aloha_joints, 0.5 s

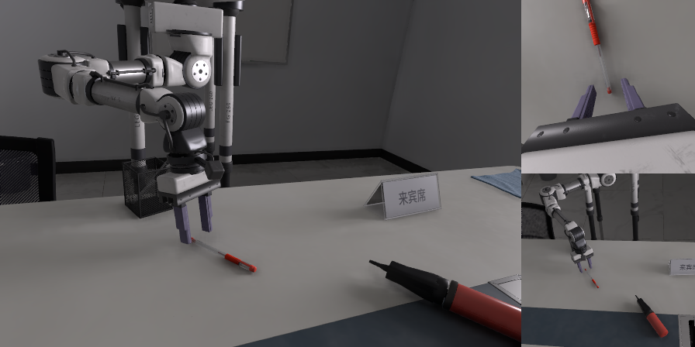R joints 64 88 -93 105 86 -77 7, 754 -71 31, 14 10 -98, 58 -82 0, 46. Torso joints 551. Camera 1308 -176 372, -86 35 -36, 35 93 8
[1.111, 1.543, -1.628, 1.839, 1.507, -1.351, 0.120, 0.42, 0.551]

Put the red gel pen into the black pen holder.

[1.112, 1.524, -1.646, 1.837, 1.485, -1.338, 0.111, 0.28, 0.551]
